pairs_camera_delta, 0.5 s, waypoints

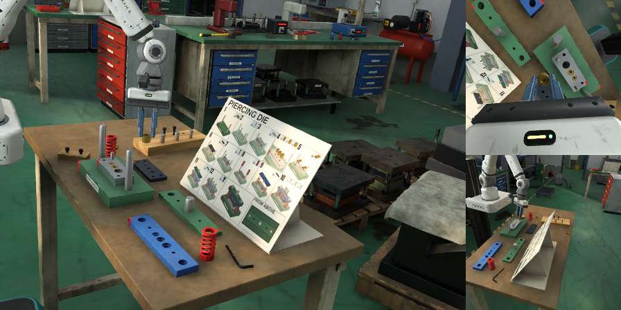R -240 -62 1373, -10 98 18, -99 -8 -8, 23. Base. Camera 652, 11 -92 -37

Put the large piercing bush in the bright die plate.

position x=-77 y=+60 z=+9 rotation rx=+0.9 ry=-7.9 rz=-2.9 grip=-22 | base forward=-1 left=+0 turn_left=+0.1
